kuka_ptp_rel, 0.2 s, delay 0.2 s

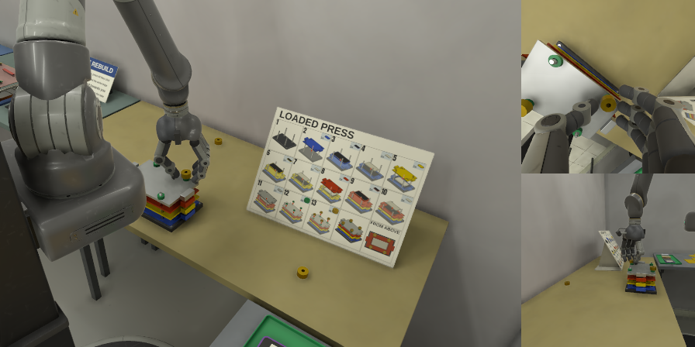R joints -58 33 -35 138 41 21 16, 392 130 120, 6 -7 -100, 78 -62 9, 32, tips 0 -29 176, 30 27 178, 0 26 178, -30 26 178. Torso joints 856. Base. Camera -145 -646 794, 60 55 -58, 71 -70 7

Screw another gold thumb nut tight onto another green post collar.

PTP_REL {A1 7.32, A2 -1.33, A3 6.81, A4 0.29, A5 -7.84, A6 -2.62, A7 -15.14}
GRIP(32.3)
